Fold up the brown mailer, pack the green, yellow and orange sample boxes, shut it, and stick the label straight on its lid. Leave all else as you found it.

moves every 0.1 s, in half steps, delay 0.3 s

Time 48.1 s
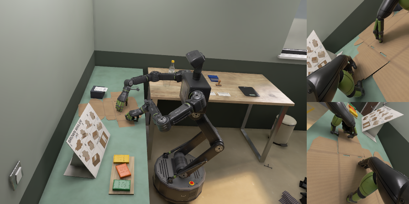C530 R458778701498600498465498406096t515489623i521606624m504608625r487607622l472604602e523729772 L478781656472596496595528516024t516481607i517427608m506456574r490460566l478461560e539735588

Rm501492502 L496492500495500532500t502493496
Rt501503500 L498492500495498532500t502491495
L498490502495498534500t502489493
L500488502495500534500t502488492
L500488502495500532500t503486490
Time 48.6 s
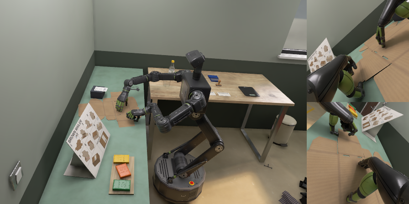C530 R458778701498600498465498406096t515489623i521606624m504607625r487607622l472604602e523729772 L478778656451587492586549514028t516485611i517427608m506456574r490460566l478461560e540738589

Rm500492501 Lt503485489
L494494503499498516500t503484487
Lt503484486
Rt500503501 L492496503
Lt503485486
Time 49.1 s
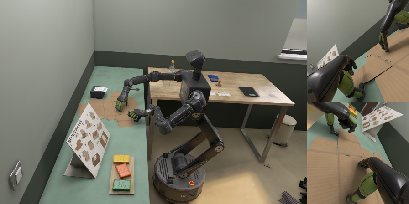C530 R458778701498600498465498406096t516489622i521606624m504607625r487607622l472604602e523729772 L478776656438578490577563512030t517487613i517427608m506456574r490460566l478461560e541740589

L492494503499498516500
Rm501493502 L494492503498498522500e495504510
L495490506498498526500
L497488508498498526500t503485485
L497488508500498526500
